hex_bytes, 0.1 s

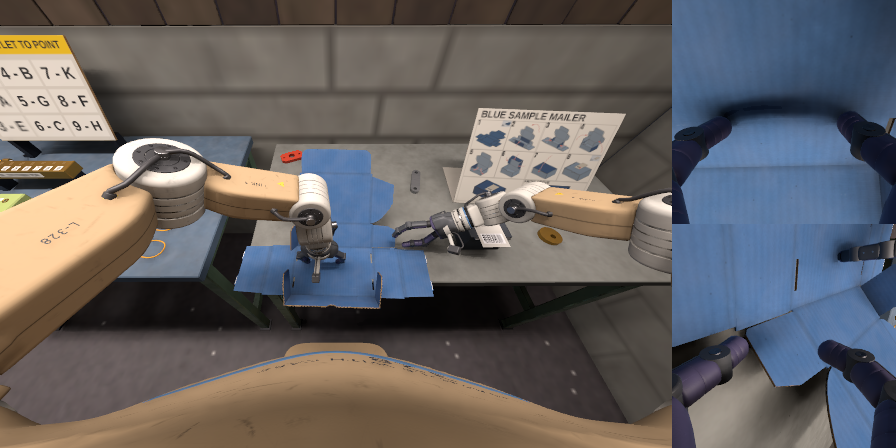R 192 558 344, -79 61 1, -61 -79 2, 47, tips 0 -33 146, 0 31 146. L -40 594 293, 1 98 18, -100 1 2, 73, tips 0 45 146, 0 -44 146. Base. Head 0 54. Camera 1412, 0 81 58, 100 0 0

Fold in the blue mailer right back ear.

7437FB8118067FD82C9FC8008008008008008007FC8058038008008006C0800800800800800800800800800800800
